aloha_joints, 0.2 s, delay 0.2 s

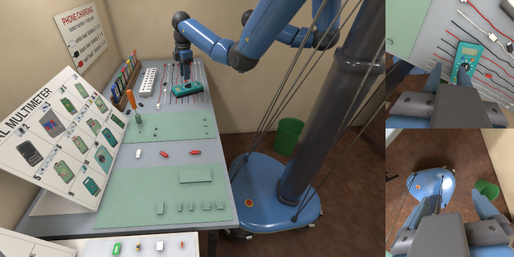R joints 10 -26 131 0 -105 -11, 268 -250 99, 0 0 -100, 1 -100 0, 94. L joints -28 21 86 0 -107 74, 503 -13 126, 1 0 -100, 72 -70 1, 36. Torso joints 757. Base. Camera 153 751 509, 30 -70 -65, -93 -36 -4
[-0.495, 0.368, 1.499, 0.001, -1.860, 1.294, 0.39, 0.180, -0.453, 2.287, -0.001, -1.836, -0.185, 1.00, 0.757, 0.000, 0.000, 0.000]

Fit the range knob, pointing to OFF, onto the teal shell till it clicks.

[-0.348, 0.217, 1.736, -0.002, -1.951, 1.146, 1.00, 0.182, -0.452, 2.286, -0.002, -1.835, -0.187, 1.00, 0.757, 0.000, 0.000, 0.000]
